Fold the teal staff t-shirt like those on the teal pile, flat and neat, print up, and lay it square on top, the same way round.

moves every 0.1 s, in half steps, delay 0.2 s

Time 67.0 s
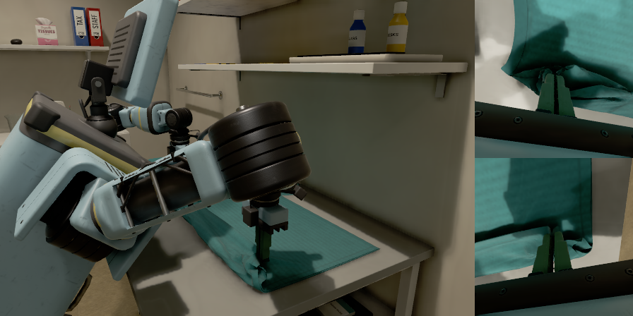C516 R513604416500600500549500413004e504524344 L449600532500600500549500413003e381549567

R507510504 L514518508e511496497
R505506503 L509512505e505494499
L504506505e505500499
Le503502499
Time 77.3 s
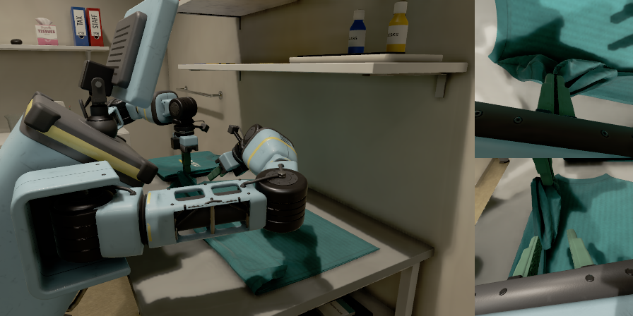C516 R482584498440564549564501577040e518560396 L455589521500600500549500413003e391541563

hold
hold
R494502503500504500507 L500500500497500498500
R486504508502508501500 L500500500493500496500
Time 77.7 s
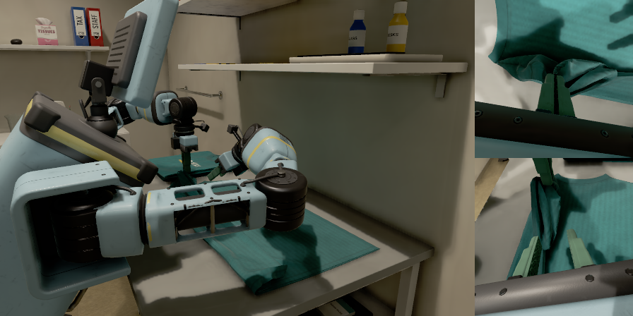C516 R482584498441564549564500577040e518560396 L455589521500600500549500413003e390541563

R478506515501512503500 L500500500490500494500
R473508519501514503500 L500500500486500492500
R469510522502516501500 L500500500484500491500
R469510522502516501500 L500500500484500491500
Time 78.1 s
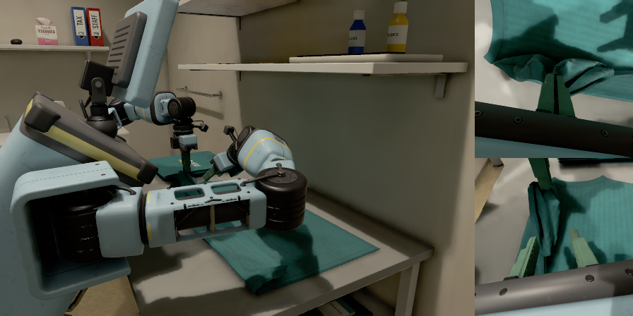C516 R478585501444563553569500573047e518560396 L455589521504600494549493413003e388542564

R469508522502516501500 L500500500483500490500
R469510522501516503500e495476513 L500500500483500490500
R469510522501516503500e493470517 L499500502484500491500
R472508521502516501500e493476517 L500500500484500491500
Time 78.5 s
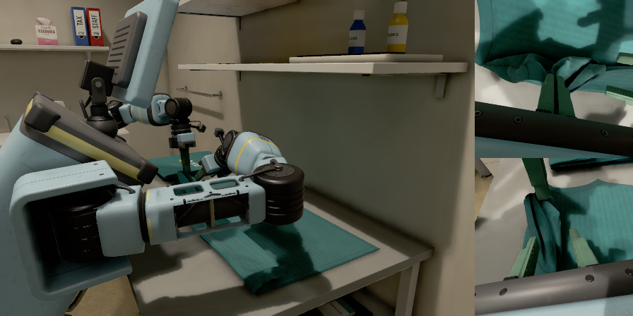C516 R471587506450562560577500563047e517558398 L455589521511598481548478415003e382546566

R478506515500512500500e493482517 L500500500488500493500
R482506511500508500500e495482509 L500500500491500495500
hold
hold
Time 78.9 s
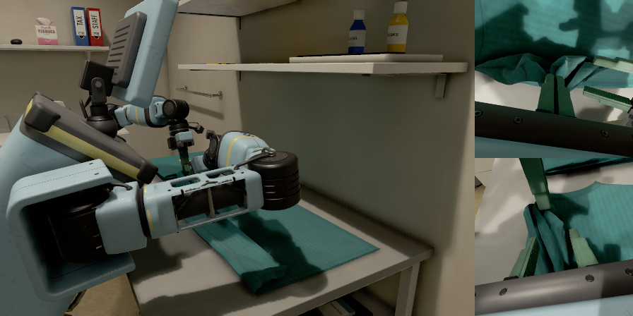C516 R466589510456562565583500555047e516553401 L455589521517595472547467418003e376549567

hold
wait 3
R497504505
R496508511
R494512515
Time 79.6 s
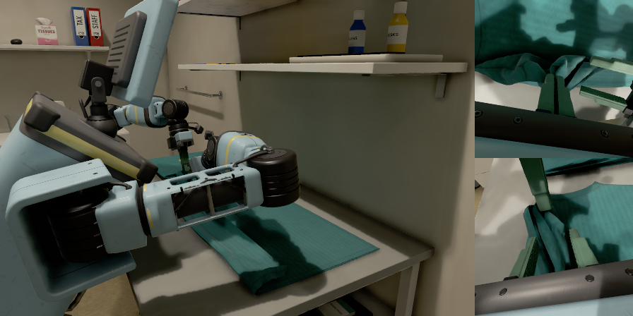C516 R465589510457562566584500554047e515552402 L455589521517594471547466418003e375549567

R494514515
R494516515
R493516517
R494512515
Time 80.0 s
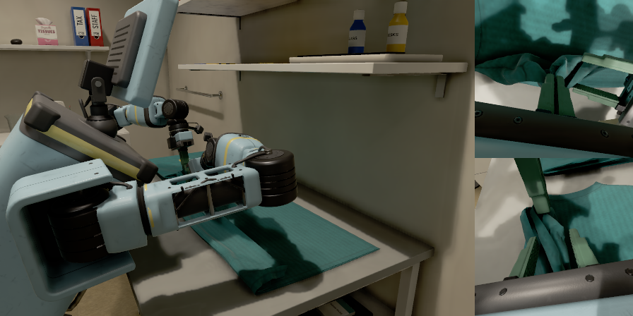C516 R464591513457562566584500554047e514553405 L455589521517594471547466418003e375549567

R494508510
R497506505
hold
hold
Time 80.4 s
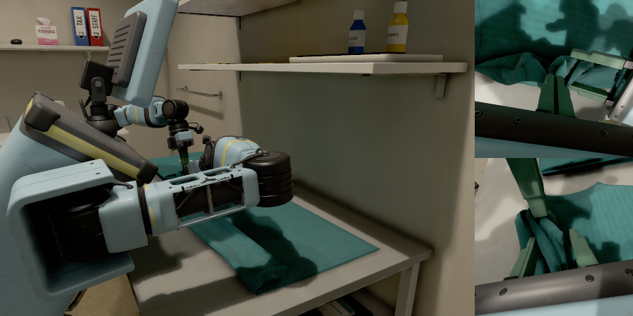C516 R463594516457562566584500554047e513554408 L455589521517594471547466418003e375549567

hold
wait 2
R498500499500502500496
R497500498
R495500497500500500496
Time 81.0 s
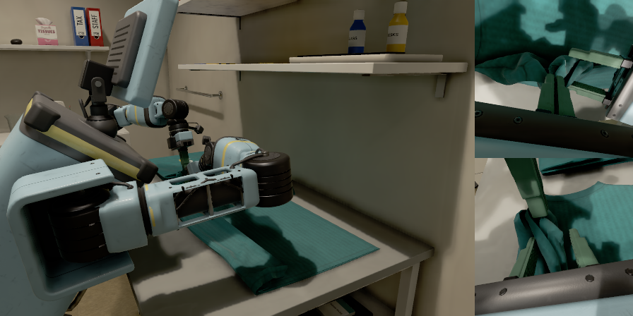C516 R463595516457562566584500554046e513555408 L455589521517594471547466418003e375549567

R495500497
R497498498500500500496
R497498498
R495500497500500500496
